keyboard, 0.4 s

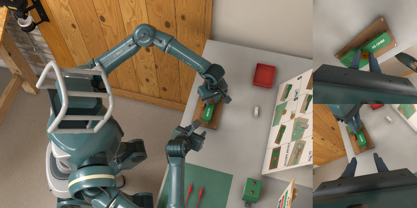R 39 1423 642, 35 70 62, 88 -1 -48, 50. L 107 1474 801, -2 100 0, -93 -2 -37, 24. Base. Camera 1532, -7 88 47, 100 8 0

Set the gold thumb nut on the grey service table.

L> r4 q7 x24
